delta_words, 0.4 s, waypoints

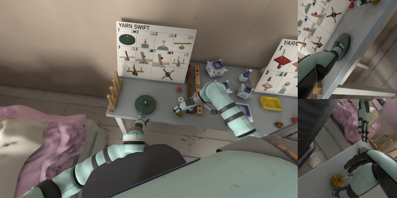R 196 634 283, 0 100 0, -99 0 -11, 44, tips 13 11 105, 18 68 106, 4 68 105. L -27 643 189, -14 99 2, -18 0 -98, 23, tips 46 -87 63, 22 -118 85, 3 -129 86. Base. Camera 671, 3 87 49, 100 -4 0

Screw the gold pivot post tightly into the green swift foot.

R right 1 down 23 away 2 tipaway 0 open 1t500500500i500500500m500500500 L right 5 down 13 away 23 tipaway 0 open 1t500500500i500498497m500499499 B500500500
